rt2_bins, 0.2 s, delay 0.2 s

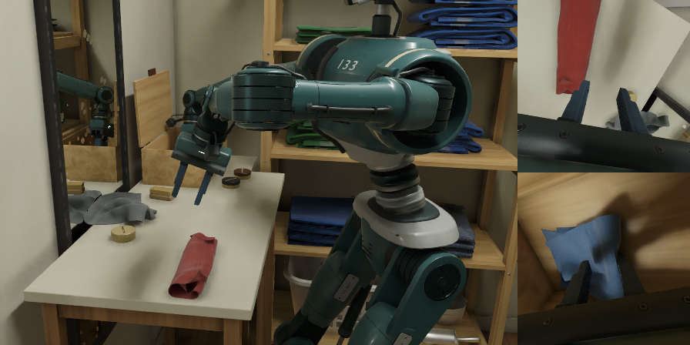R 356 -675 36, 11 31 -95, -35 -88 -33, 36. L 429 -10 161, 32 -12 -94, 91 -23 34, 38. Base. Camera 527 1046 542, -22 -93 -30, -97 22 2

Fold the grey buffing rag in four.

0 126 122 135 114 133 128 164 128 128 128 128 128 128 166 128 128 128
